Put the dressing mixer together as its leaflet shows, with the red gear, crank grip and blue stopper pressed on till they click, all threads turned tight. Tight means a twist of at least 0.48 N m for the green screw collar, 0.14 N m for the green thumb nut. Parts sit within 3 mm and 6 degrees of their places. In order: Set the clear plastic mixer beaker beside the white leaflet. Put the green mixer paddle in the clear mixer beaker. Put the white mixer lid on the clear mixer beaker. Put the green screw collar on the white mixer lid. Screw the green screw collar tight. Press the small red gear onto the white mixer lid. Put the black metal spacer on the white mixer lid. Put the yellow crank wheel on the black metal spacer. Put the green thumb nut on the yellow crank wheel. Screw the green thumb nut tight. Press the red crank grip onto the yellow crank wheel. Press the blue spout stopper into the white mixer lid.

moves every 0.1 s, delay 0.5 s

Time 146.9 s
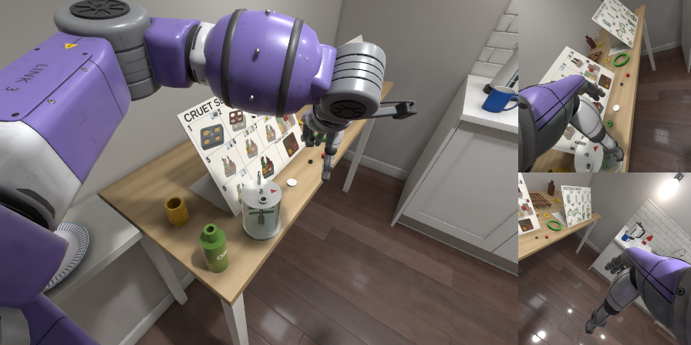C542 R594524289500600500547500588096t515488623i521606624m504606625r487607622e591476191 L530576347500600499502499400096t515512623i524395624m506394625r490460566e455520329 E528542

B508485527
B505489519
B503493512
hold
B501498502
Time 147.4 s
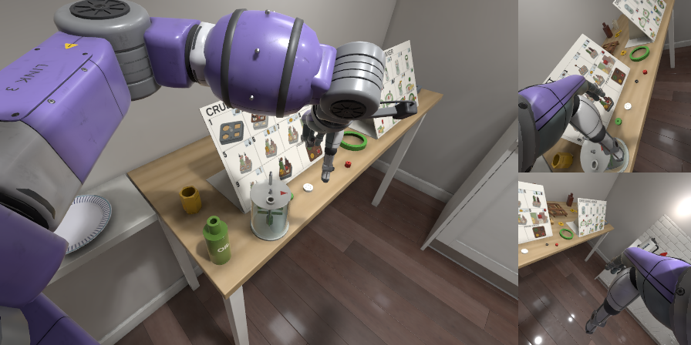C542 R594524289500600500547500588096t515488623i521606624m504606625r487607622e592476192 L530576347500600499502499400096t515512623i524395624m506394625r490460566e455520329 E528542

B502497502
B504494505
B505492507
B507489510
B509487512
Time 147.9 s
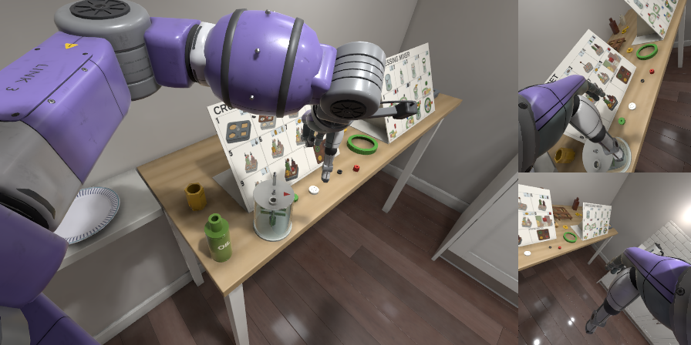C542 R594524289500600500547500588096t515488623i521606624m504606625r487607622e594476193 L530576347500600499502499400096t515512623i524395624m506394625r490460566e455520328 E528542

B510484514
B511482516
B513480518
B515478519
B516476521
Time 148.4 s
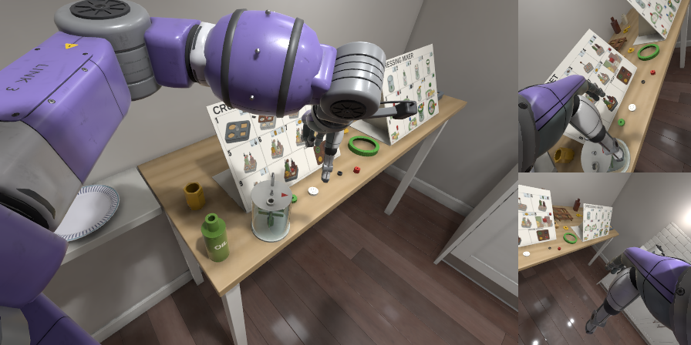C542 R594524289500600500547500588096t515488623i521606624m504606625r487607622e593476192 L530576347500600499502499400096t515512623i524395624m506394625r490460566e455520328 E528542

B516475522
B518473524
B519471526
B520470528
B522468529
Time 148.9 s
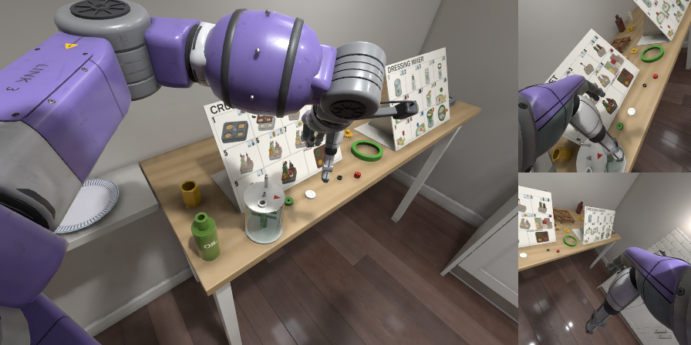C542 R594524289500600500547500588096t515488623i521606624m504606625r487607622e592476192 L530576347500600499502499400096t515512623i524395624m506394625r490460566e455520328 E528542

B523466531
B523466531
B524465532
B525463533
B526462534
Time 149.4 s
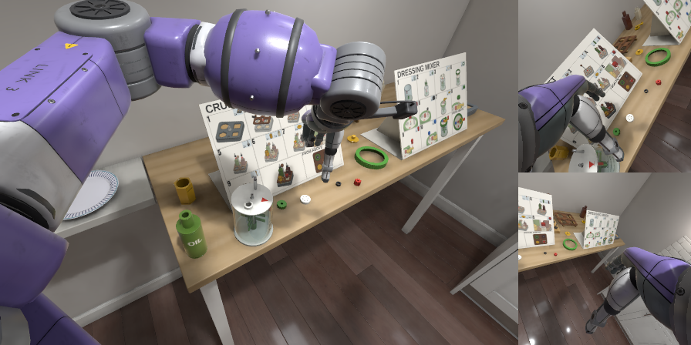C542 R594524289500600500547500588096t515488623i521606624m504606625r487607622e592476192 L530576347500600499502499400096t515512623i524395624m506394625r490460566e454520328 E528542

B527461535
B526461535
B526461536
B527460536
B528459537
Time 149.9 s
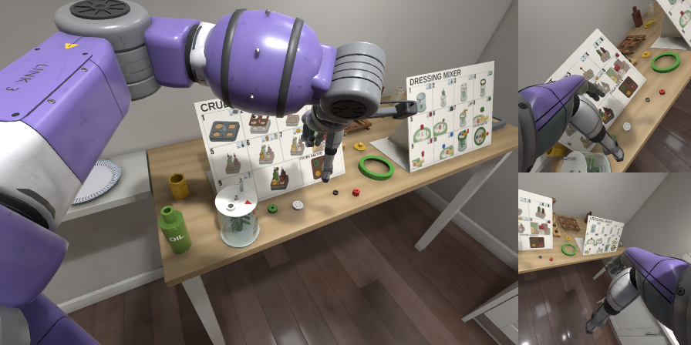C542 R594524289500600500547500588096t515488623i521606624m504606625r487607622e591476191 L530576347500600499502499400096t515512623i524395624m506394625r490460566e454520328 E528542

B528459537
B528460536
B528460536
B527461536
B527460536
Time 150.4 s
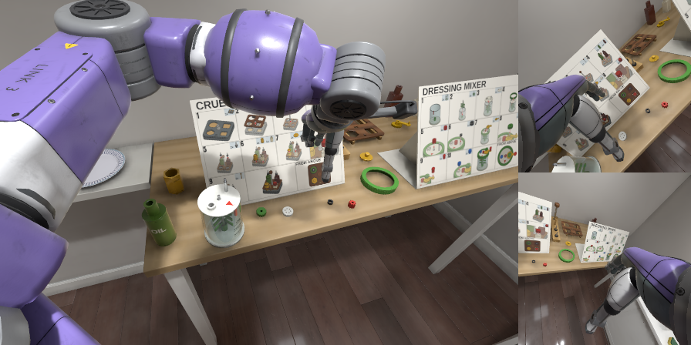C542 R594524289500600500547500588096t515488623i521606624m504606625r487607622e591476192 L530576347500600499502499400096t515512623i524395624m506394625r490460566e454520329 E528542

B526461535
B525462534
B525463534
B525463534
B524464532
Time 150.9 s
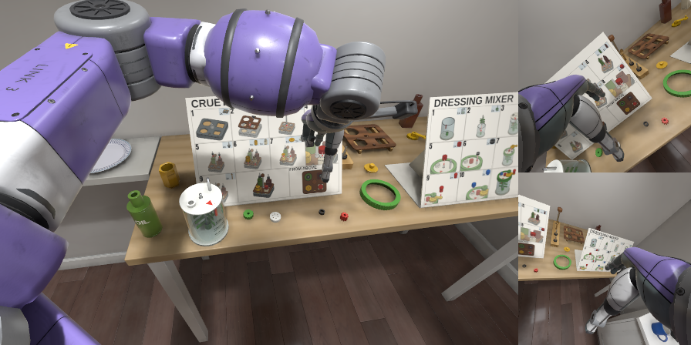C542 R594524289500600500547500588096t515488623i521606624m504606625r487607622e591476191 L530576347500600499502499400096t515512623i524395624m506394625r490460566e454520328 E528542

B523466531
B522468529
B521469528
B520470527
B519472526
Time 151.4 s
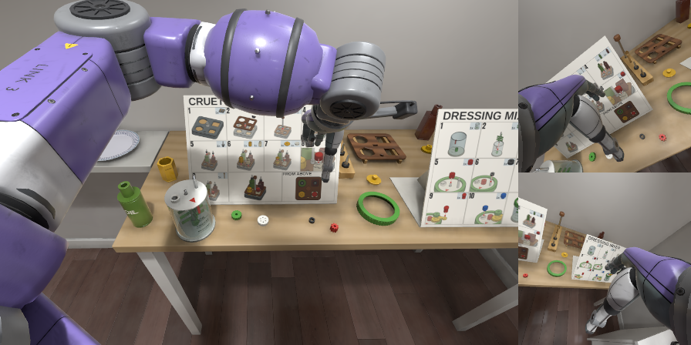C542 R594524289500600500547500588096t515488623i521606624m504606625r487607622e591476191 L530576347500600499502499400096t515512623i524395624m506394625r490460566e454520328 E528542

B518474524
B516476521
B515477520
B513479518
B512481517
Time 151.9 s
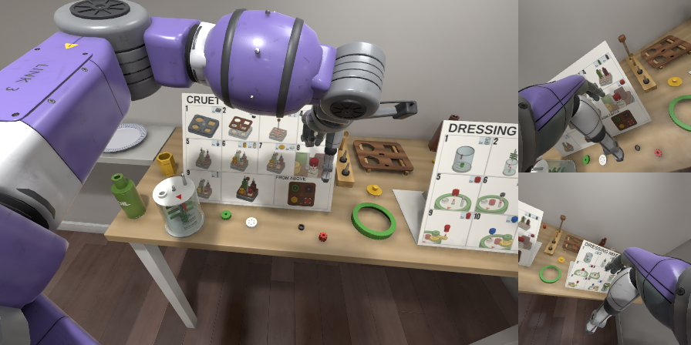C542 R594524289500600500547500588096t515488623i521606624m504606625r487607622e592476192 L530576347500600499502499400096t515512623i524395624m506394625r490460566e454520328 E528542

B511484515
B509486513
B508488511
B506490508
B505493506
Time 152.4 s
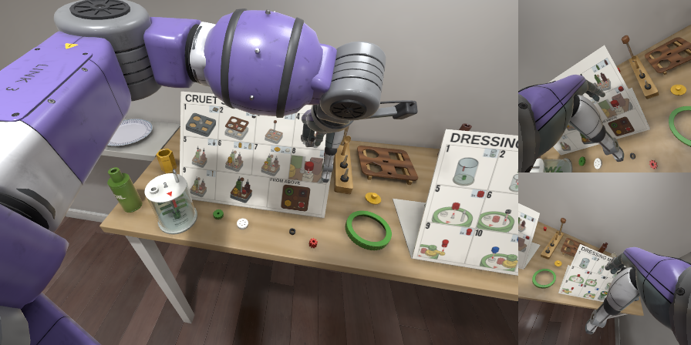C542 R594524289500600500547500588096t515488623i521606624m504606625r487607622e593476192 L530576347500600499502499400096t515512623i524395624m506394625r490460566e454520328 E528542

B503495504
hold
hold
hold
hold
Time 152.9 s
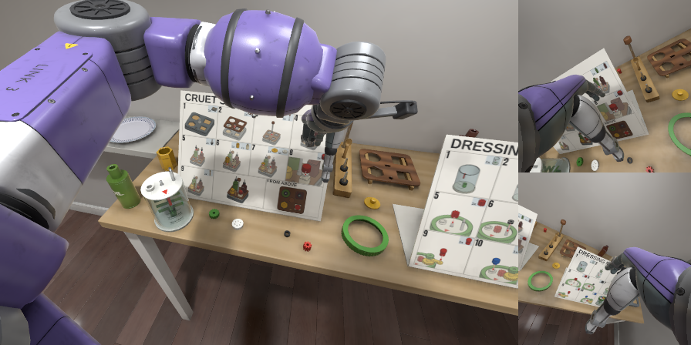C542 R594524289500600500547500588096t515488623i521606624m504606625r487607622e593476193 L530576347500600499502499400096t515512623i524395624m506394625r490460566e455520328 E528542

hold
L502501500i500501501m500501500
L511504499t500494501i500510501m500506500
L522509499t500489501i500516501m500512500
L535514499t500489501m500512500
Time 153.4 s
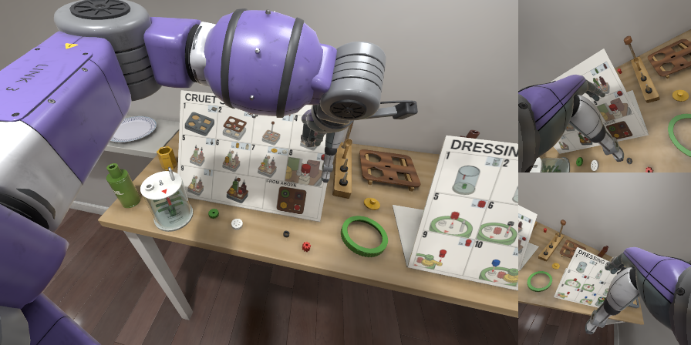C542 R594524289500600500547500588096t515488623i521606624m504606625r487607622e594476193 L530576347500600499502499400096t515512623i524395624m506394625r490460566e455520328 E528542

L544519498t500488500i500511500m500512500
L549525497t500488500i500512500m500512500e549513492
L547531498501501500500t500488500i500513500m500512500
L541538498t500487500i500512500m500512500
L533545498t500489500i500511500m500512500
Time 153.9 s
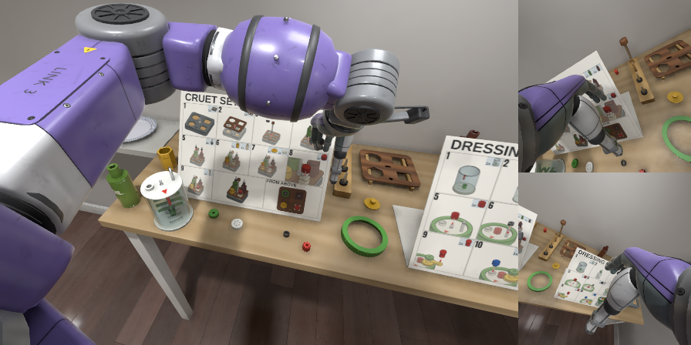C542 R594524289500600500547500588096t515488623i521606624m504606625r487607622e594476193 L536579347500600499502499400084t515504624i524407625m506402625r490460566e460522328 E528542

L522548499t500490500i500505500m500512500
L512545500t500491500i500504500m500505500e516524490
L505537500t500497500m500505500
L502525500t500497500m500502500
L500515500i500502499m500503499
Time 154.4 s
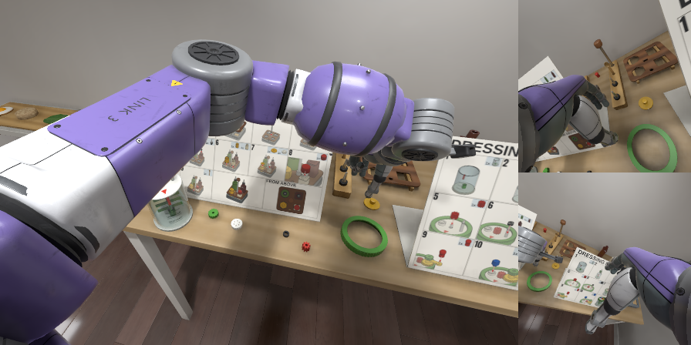C542 R594524289500600500547500588096t515488623i521606624m504606625r487607622e594476193 L559595346499600499501499400049t515486624i524425625m506420626r490460566e484530324 E528542

Lt500493498i500504499m500504498r500500498
Lt500499500i500500501m501500500r501500500
L500500500i500499501m500499501r500500501
L500501500m500498501r500500501
L500508500
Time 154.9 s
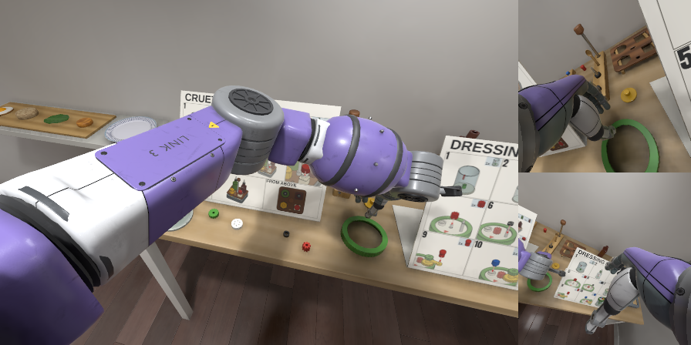C542 R594524290500600500547500588096t515488623i521606624m504606625r487607622e594476193 L565614346500600499501499400032t515477624i524431625m506430626r490460566e493543319 E528542

L499515500501501500500
L499518500
L499517500
L500515500
L500514499
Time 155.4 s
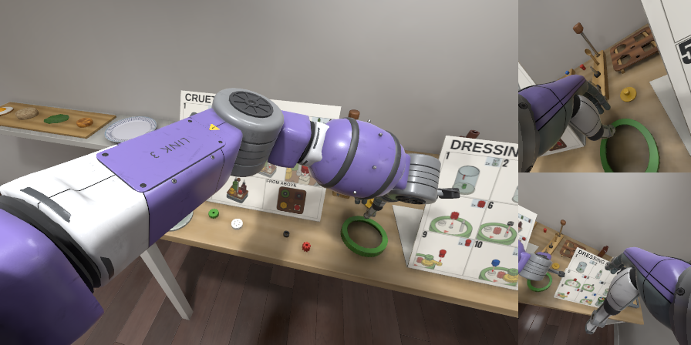C542 R594524290500600500547500588096t515488623i521606624m504606625r487607622e594476193 L565615346500600500501500400030t515476624i524431626m506431625r490460566e493544319 E528542

L500508500
hold
hold
hold
Lt500494500i500506500m500505500
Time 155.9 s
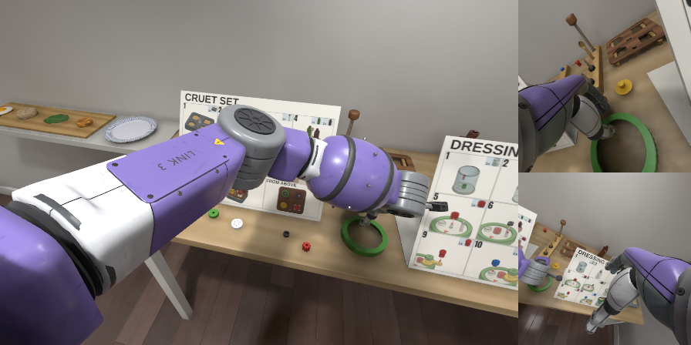C542 R594524290500600500547500588096t515488623i521606624m504606625r487607622e594476193 L564624346500600500500500400030t515476624i524431626m506431625r490460566e493549317 E528542

hold
Li500506500m500505500
Lt500495500i500506500m500505500
Lt500496500i500506500m500505500
Lt500496500i500507500m500505500
Lt500495500i500507500m500505500
Lt500495500m500505500
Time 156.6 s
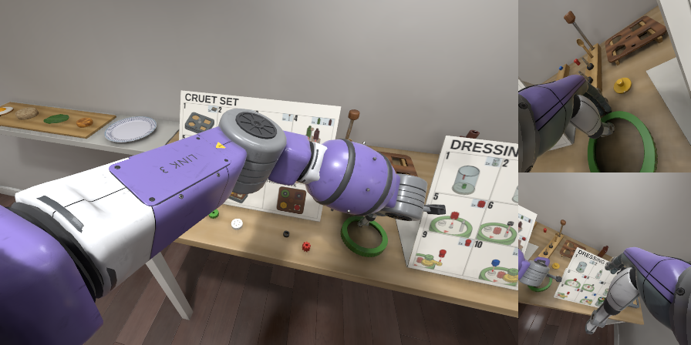C542 R594524290500600500547500588096t515488623i521606624m504606625r487607622e594476193 L564625346500600501500501400021t515471624i524436626m506435625r490460566e494550317 E528542

Lt500500499i500501499m500505500
Lt500498499i499502498m500501499
Lt501491498i499507498m500502499r500500499
Lt501485496i498509498m500504498r500500497
Lt502482494i498511497m500506497
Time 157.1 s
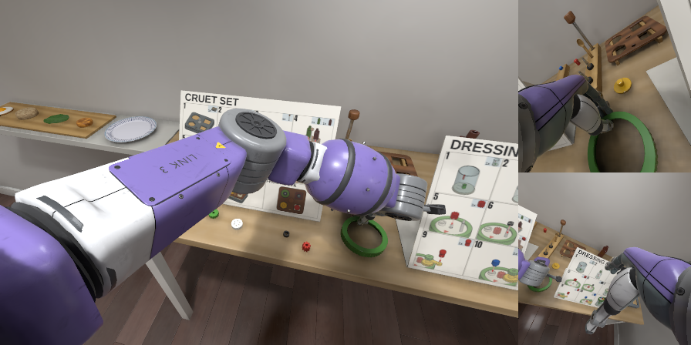C542 R594524290500600500547500588096t515488623i521606624m504606625r487607622e594476193 L564625346500600501500501400009t515467625i524444627m506442625r490460566e494550317 E528542

Lr500500497
Lr500500497
Lt502484495m499507497
Lr500500497
hold
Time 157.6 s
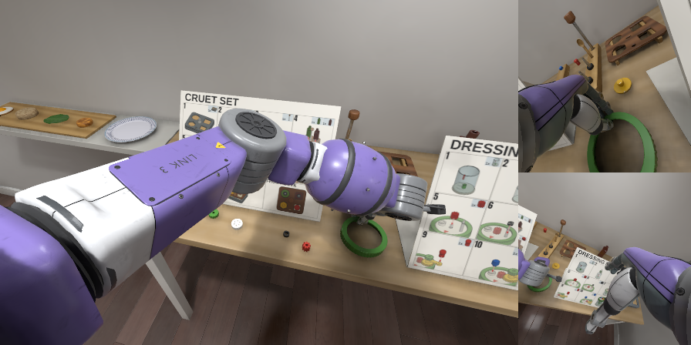C542 R594524290500600500547500588096t515488623i521606624m504606625r487607622e594476193 L564625346500600501500501400007t515466625i525445627m507444625r490460564e494550317 E528542

Lt503484495r500499497
L500493500
L500481500e498486505
L497465501500499500500m499506497r500499498e494476509
L492453501500497500500e489471511
L481448503500495500500e479469514
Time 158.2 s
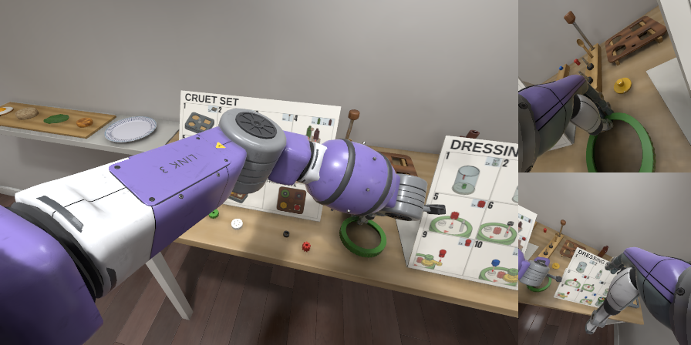C542 R594524290500600500547500588096t515488623i521606624m504606625r487607622e594476193 L564625346500600501500501400006t514466625i525446626m506444625r490460559e494550317 E528542

L467452504499494500500e468470516
L455459506499494500500
L447464507499493501500
L443470507499493501500
L443475507499493501500e449483507
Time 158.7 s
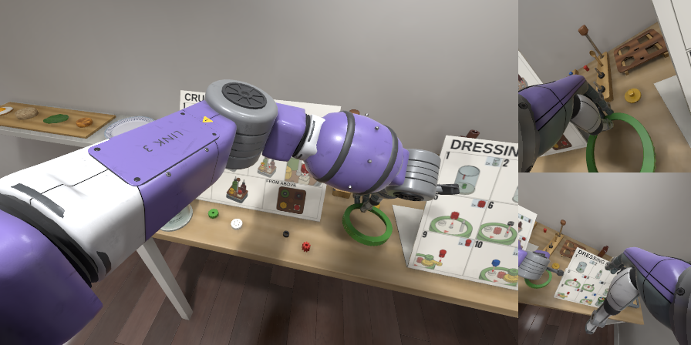C542 R594524289500600500547500588096t515488623i521606624m504606625r487607622e594476193 L562609346500600501503501400006t515466625i525446626m506444625r490458556e491541320 E528542

L441478508500493500500e447484503
L440481508500493501500e446488500
L439484508499493501500e445492496
L438485508499493501500e444494491
L440485508500493500500e445496487
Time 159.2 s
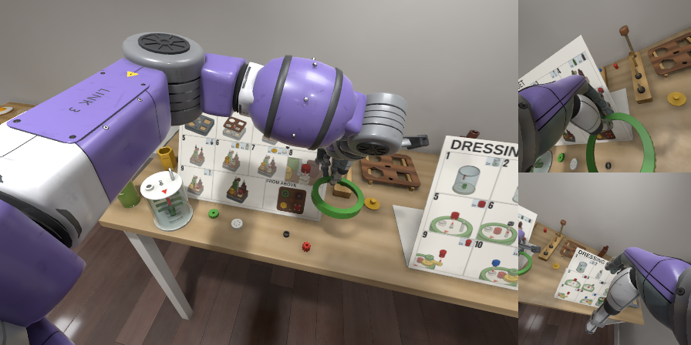C542 R594524289500600500547500588096t515488623i521606624m504606625r487607622e594476193 L536590349500600501515500401006t515466625i525446626m506444625r490458556e469529328 E528542

L438488508499493501500e445499483
L437491508499493501500e446502479
L437489508500493500500e448504474
L438493507500493500500e452507471
L439494508500493501500
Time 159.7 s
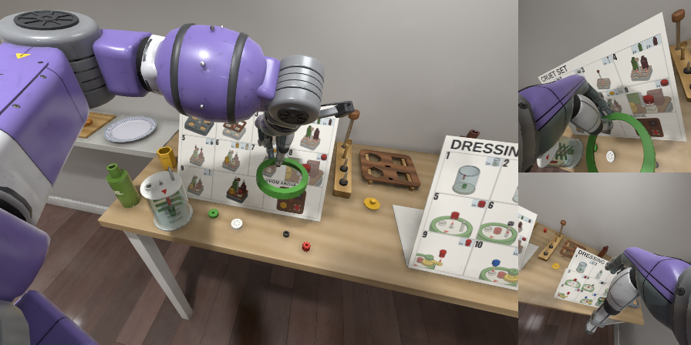C542 R594524289500600500547500589096t515488623i521606624m504606625r487607622e594476193 L505580353500600501526501404006t515466625i525446626m506444625r490458556e439523327 E528542

L438497508500493501500
L437500508499493501500
L441503507500494500500
L444507507500494500500
L456513506500495500500t504483495i496511496r500499500
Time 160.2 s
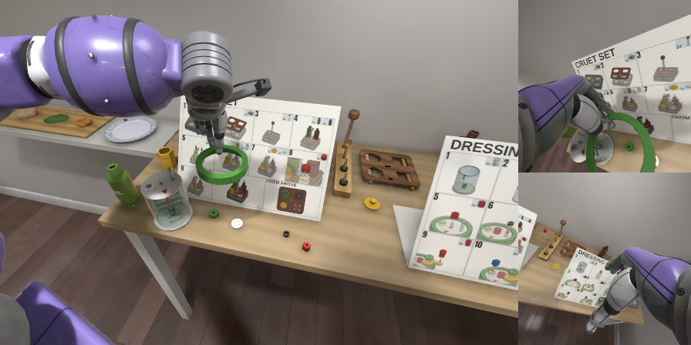C542 R594524290500600500547500589096t515488623i521606624m504606625r487607622e594476193 L472575357501600501538500408006t515466625i525446626m506444625r490458556e411525314 E528542

L473517504500496501500
L488515501
L497507501
L500502500
hold
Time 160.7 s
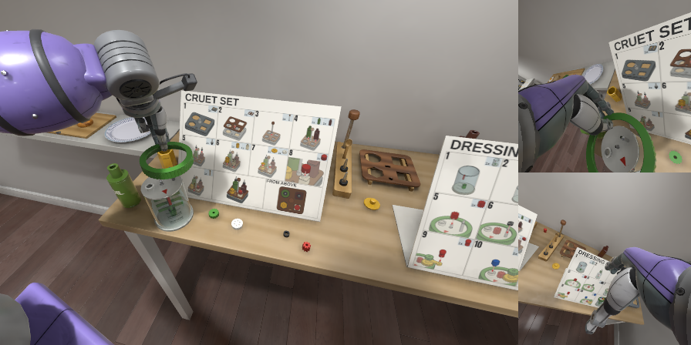C542 R594524290500600500547500588096t515488623i521606624m504606625r487607622e594476193 L440577361500600500549500413006t515466625i525446626m506444625r490458556e392531296 E528542

hold
L497508500501500498500
L493515499502500497500
L492520499
L495519499501500498500
L498517500t502483494m500504498
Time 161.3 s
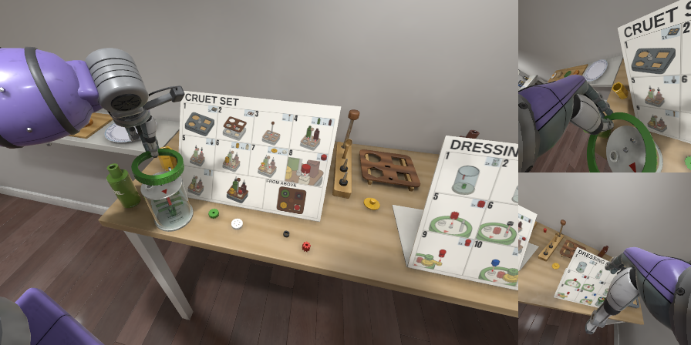C542 R594524290500600500547500588096t515488623i521606624m504606625r487607622e594476193 L435582361499600500551501414006t515466625i524445627m506444625r490457556e389533292 E528542

L500515500
L500509500
L500503500
hold
hold
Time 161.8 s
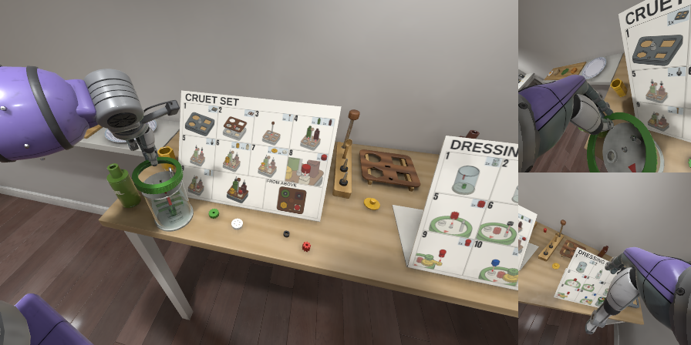C542 R594524290500600500547500588096t515488623i521606624m504606625r487607622e594476193 L433589361503600502551501414006t515466625i524445627m506444625r490457556e388534289 E528542

L500500500
L500502500
L500504500499500501500
L500504501
L500505501500500500500
L500505500
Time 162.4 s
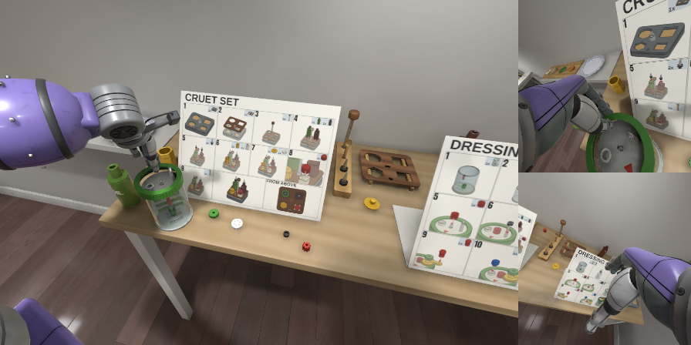C542 R594524290500600500547500588096t515488623i521606624m504606625r487607622e594476193 L433593361503600503551501414006t515466625i524445627m506444625r490457556e388534289 E528542

L500505499
L500505500
L500505500
L500500500
hold
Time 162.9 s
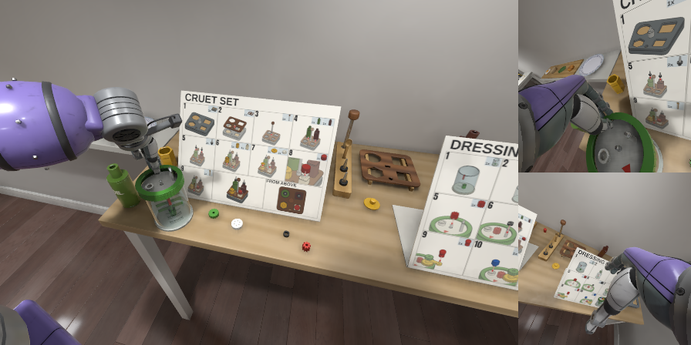C542 R594524290500600500547500588096t515488623i521606624m504606625r487607622e594476193 L433596361503600502551500414006t515465625i524445627m506444625r490457556e388534290 E528542

hold
hold
hold
hold
Lt502486496i498510496m500505498
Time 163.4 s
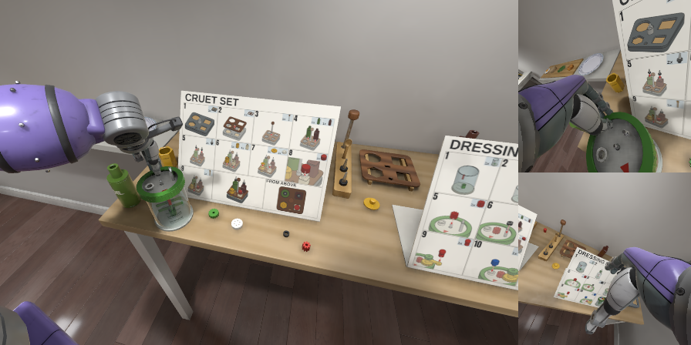C542 R594524290500600500547500588096t515488623i521606624m504606625r487607622e594476193 L433597361503600502551500414006t515465625i524445627m506443625r490457556e388534290 E528542

Lt501494498i499504498m500502499
Lt500501500i500499500m500499500
Lt500501500i500499500
Lt500502500i500498500m500498500
Lt500502500i499498500m500498500
Lt500504500i500495500m500495500
Lt501510500i499488499m500490500r500502504
Lt501514499i500487499m500489500r500503506
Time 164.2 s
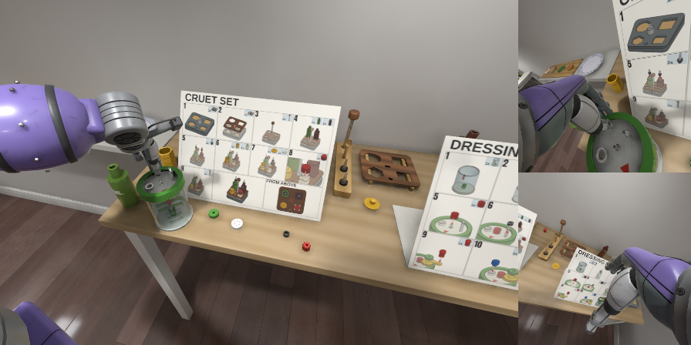C542 R594524290500600500547500588096t515488623i521606624m504606625r487607622e594476193 L433597361503600502551500414009t514467625i524444627m506442625r490457556e388534290 E528542

Lt501513499i500491499m500493500r500503507
Lt500505500r500501506
Lt500498500
L500499500t500495501
L500490500t500496500i500501500r500500501
L500478500r500500501
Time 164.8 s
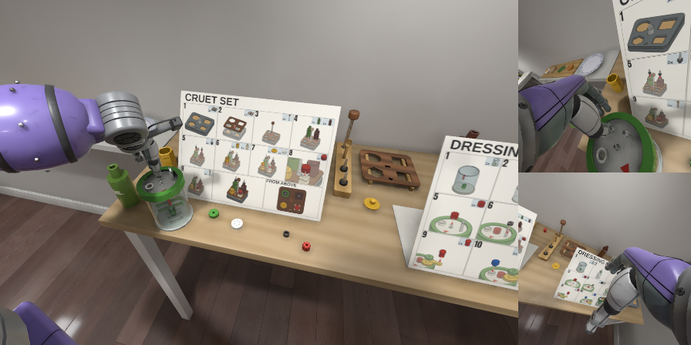C542 R594524290500600500547500588096t515488623i521606624m504606625r487607622e594476193 L433597361503600502551500414028t515476624i523433626m506433625r490459559e388534290 E528542

L499473499
L500475499
L500483500
L500493501
hold
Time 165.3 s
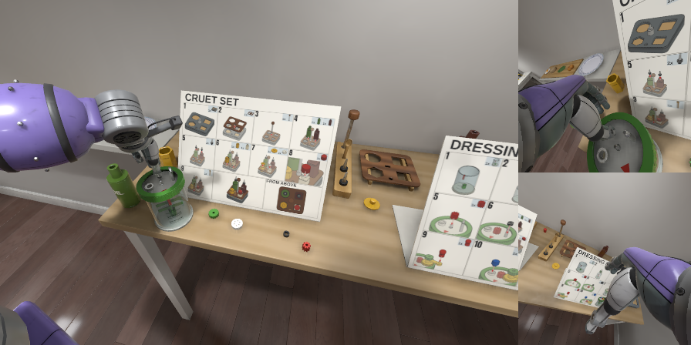C542 R594524290500600500547500588096t515488623i521606624m504606625r487607622e594476193 L433595361503600502551500414033t515478624i523429625m506430625r490460565e388534290 E528542

hold
hold
Lt500504501i501493500m500497500
Lt499521501i501474498m500484500r500500510
Lt500542495i499459493m499462495r498482537
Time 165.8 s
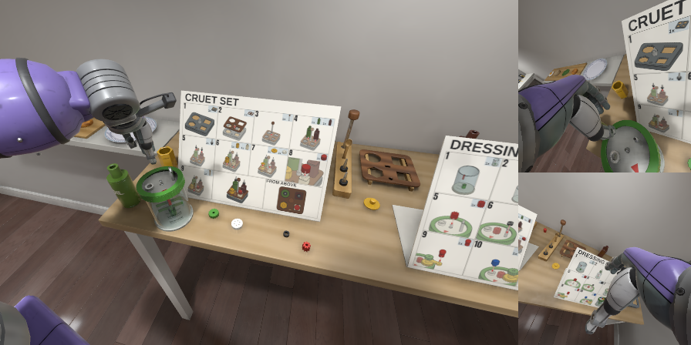C542 R594524290500600500547500588096t515488623i521606624m504606625r487607622e594476193 L433585361503600502551500414032t515477624i523430625m506430625r490460566e387534288 E528542

Lt498548486i497454485m498454489r496439547
Lt500539482i497464483m498460486r496420531
Lt500522485r500427502
Lt501509492m499487492r501461489
Lr501484492
Lt500498502i500501502m500502502r500500501
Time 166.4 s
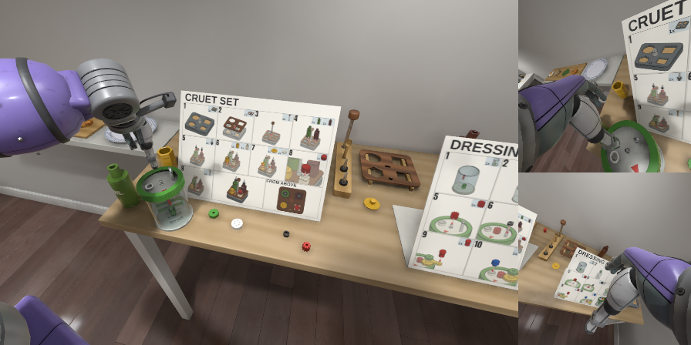C542 R594524290500600500547500588096t515488623i521606624m504606625r487607622e594476193 L433585361503600502551500414089t515506624i524398622m506404624r489455591e387534289 E528542

L502500497500495500500t500492507i500507507m500510508r500509507
L504500494500488501500t500488509i500513510m500512509r500512510
L507501490499481501500t500491507i500505503m500500499r500506505
L508501487499476501500t500497502i500503501m500499499r500504503
L509501485499472501500t500504498i500504503m500503503r500503501
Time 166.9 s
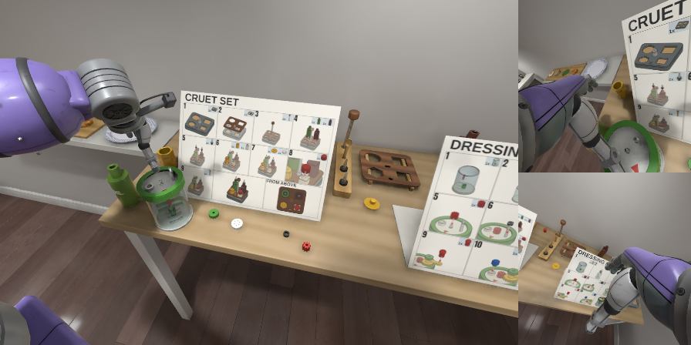C542 R594524290500600500547500588096t515488623i521606624m504606625r487607622e594476193 L433585361503600502551500414096t515536607i521371607m504371609r487370605e387534289 E528542

L510502484499470501500t500502498i500504503m500504503
L508505486498471501500t500499500i500504503m500505504r500501501
L507509489498473501500t500496502
L504512493499480500500t500496503m501500500
L502514497499489500500t500495502i500504501m500502500e508499508
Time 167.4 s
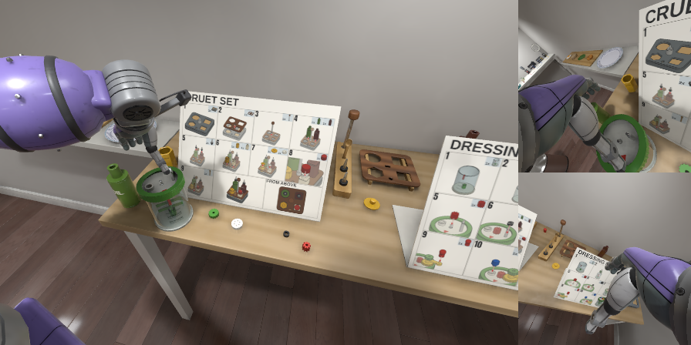C542 R594524290500600500547500588096t515488623i521606624m504606625r487607622e594476193 L436585356501600502574501433096t515525616i521379614m504378615r487381614e391533295 E528542

L500511499499495500500t500499501i500501500m500501500
Lt500498501i500501501m500502501
Lt500494502i500502501m500502501
Lt500502499i500498499m500499500
Lt500502500i500498500
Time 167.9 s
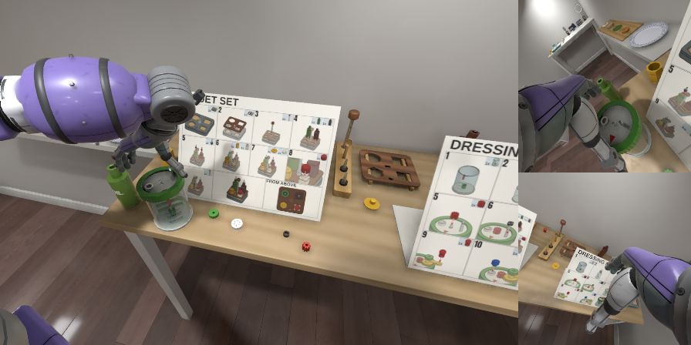C542 R594524290500600500547500588096t515488623i521606624m504606625r487607622e594476193 L439589351500600500596500473096t515524617i521384618m504383619r487383616e400533305 E528542

L499503500499500498500i500497499
L499507501498500495500t500501500
L499512501499500495500
L499516500
L500512499
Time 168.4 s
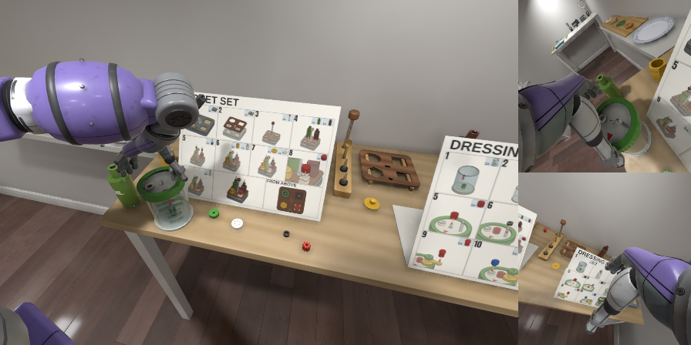C542 R594525290500600500547500588096t515488623i521606624m504606625r487607622e594476193 L439591351500600500597500475096t515520618i521386618m504384620r487383616e401532307 E528542

hold
L500501500
hold
hold
hold
